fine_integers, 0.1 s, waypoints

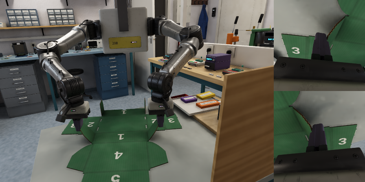R 628 -183 59, 0 0 -100, 0 -100 0, 0. L 630 152 60, 0 0 -100, 0 -100 0, 0. Camera 1248 67 429, -94 -1 -34, 1 100 -5
62836,-18256,5901,31411,-47,-19,0,63019,15239,5974,31405,-9,12,0

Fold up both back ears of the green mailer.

62838,-15722,6401,31386,36,-32,0,62924,12869,6374,31401,124,-23,41
